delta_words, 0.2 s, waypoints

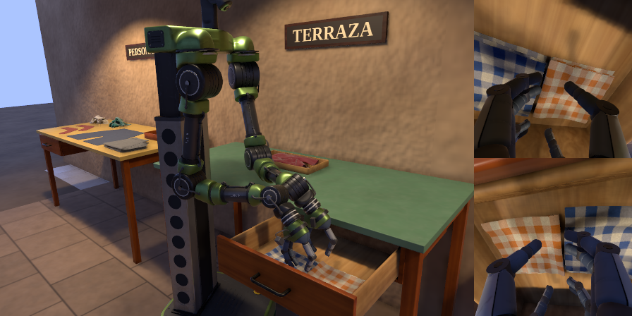R 178 634 995, 11 99 -6, -67 12 73, 34, tips 0 -26 145, 12 25 146, -12 25 146. L 261 634 1078, 9 99 -8, 83 -12 -54, 34, tips 0 26 146, 12 -25 147, -12 -26 147. Base. Camera 1355, -1 26 96, 100 4 0

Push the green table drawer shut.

R left 1 up 32 away 1 tipaway 0 close 1t500500500i500501500m500501500 L left 2 up 32 away 1 tipaway 0 open 1t500500500i500500500m500499500 B500500500
